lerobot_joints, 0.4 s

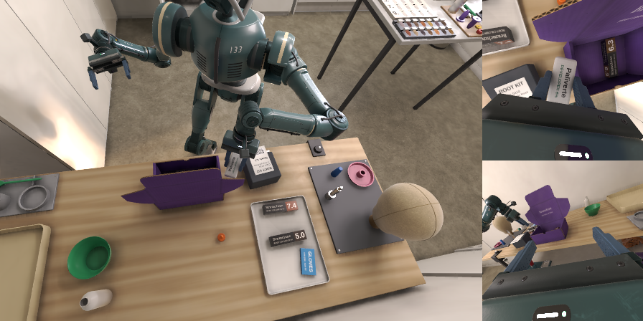R joints -26 22 67 134 -63 75 -36, 294 -356 201, 79 61 -7, 60 -79 -14, 110. L joints 83 47 -69 118 -105 95 67, 466 163 148, 36 -7 -93, -2 -100 7, 42. Torso joints 322. Base. Camera 796 211 853, -45 -4 -89, -26 96 9
{"right_j1.pos": -25.9, "right_j2.pos": 22.1, "right_j3.pos": 66.7, "right_j4.pos": 134.5, "right_j5.pos": -62.9, "right_j6.pos": 75.4, "right_j7.pos": -35.7, "right_grip.pos": 100, "left_j1.pos": 83.3, "left_j2.pos": 46.7, "left_j3.pos": -69.3, "left_j4.pos": 117.5, "left_j5.pos": -105.3, "left_j6.pos": 94.7, "left_j7.pos": 66.7, "left_grip.pos": 38, "t1.pos": 321.6, "forward.pos": 0.0, "left.pos": 0.0, "turn_left.pos": 0.0}

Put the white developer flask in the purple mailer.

{"right_j1.pos": -26.0, "right_j2.pos": 21.6, "right_j3.pos": 66.4, "right_j4.pos": 134.3, "right_j5.pos": -63.0, "right_j6.pos": 75.6, "right_j7.pos": -36.3, "right_grip.pos": 100, "left_j1.pos": 85.1, "left_j2.pos": 23.6, "left_j3.pos": -77.4, "left_j4.pos": 102.3, "left_j5.pos": -119.1, "left_j6.pos": 101.8, "left_j7.pos": 92.9, "left_grip.pos": 35, "t1.pos": 324.7, "forward.pos": 0.0, "left.pos": 0.2, "turn_left.pos": 0.0}
